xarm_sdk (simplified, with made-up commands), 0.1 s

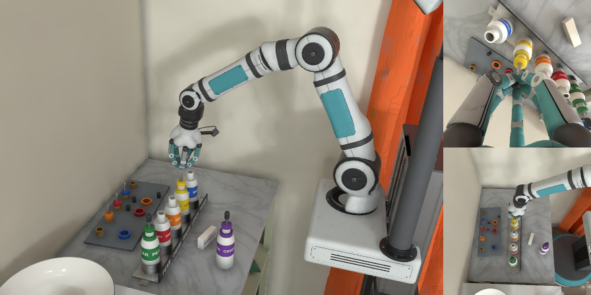R 613 -73 237, 18 -5 -98, 27 96 0, 8, tips 0 -13 147, 12 -3 147, 7 9 146, -7 10 147, -13 -4 146. Base. Camera 139 1166 995, 23 -85 -46, -96 -28 4
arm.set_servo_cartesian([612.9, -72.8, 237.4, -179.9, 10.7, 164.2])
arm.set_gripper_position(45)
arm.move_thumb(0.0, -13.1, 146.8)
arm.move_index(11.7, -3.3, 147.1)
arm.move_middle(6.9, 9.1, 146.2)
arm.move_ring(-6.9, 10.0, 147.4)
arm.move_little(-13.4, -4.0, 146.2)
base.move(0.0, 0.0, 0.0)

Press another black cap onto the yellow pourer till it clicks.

arm.set_servo_cartesian([615.2, -74.5, 228.6, -180.4, 10.7, 164.1])
arm.set_gripper_position(0)
arm.move_thumb(0.0, -1.6, 140.4)
arm.move_index(-4.7, 0.7, 137.5)
arm.move_middle(-2.5, -1.9, 137.4)
arm.move_ring(3.4, -4.9, 136.9)
arm.move_little(0.9, -0.4, 137.9)
base.move(0.1, 0.1, 0.0)
